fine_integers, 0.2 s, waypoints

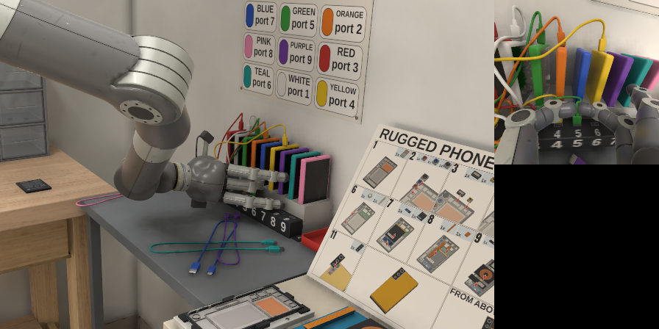R 754 -166 74, 87 -46 -17, -46 -89 8, 0, tips 0 -12 156, 30 96 175, 0 9 159, -30 94 176. Base. Camera -263 -810 473, 80 53 -29, 56 -83 4
75360,-16607,7354,21124,-4388,17501,0,0,-1179,15585,3035,9597,17523,0,940,15860,-3034,9392,17608,0,0,0

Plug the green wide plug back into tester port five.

75460,-17014,6542,21325,-3867,17522,0,0,-568,15313,3034,9410,17609,0,-188,15249,-3034,9400,17600,-2,-2,-2
